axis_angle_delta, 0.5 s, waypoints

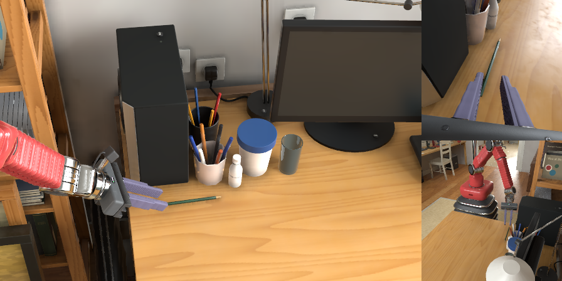R 504 -490 797, 16 -75 -64, -98 -20 -1, 30. Camera -425 -444 2023, 66 -12 -74, -15 -99 2

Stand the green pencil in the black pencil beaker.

position: 0.1 0.0 -2.3; rotation: 0.01 -0.05 -1.00 0.2
